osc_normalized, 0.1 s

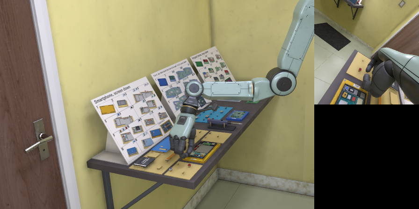R 484 356 38, -1 0 -100, 5 100 0, 0, tips 22 43 128, 24 71 130, 8 53 88, -13 49 78. Base. Camera -142 1501 649, 52 -80 -29, -85 -52 -9

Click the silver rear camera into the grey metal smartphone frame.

[0.043, 0.097, 0.000, -0.004, -0.005, 0.004, 1.00, 0.000, 0.000, 0.000, 0.000, 0.000, 0.000, 0.000, 0.000, 0.000, 0.000, 0.000, 0.000, 0.000, 0.000, 0.000]
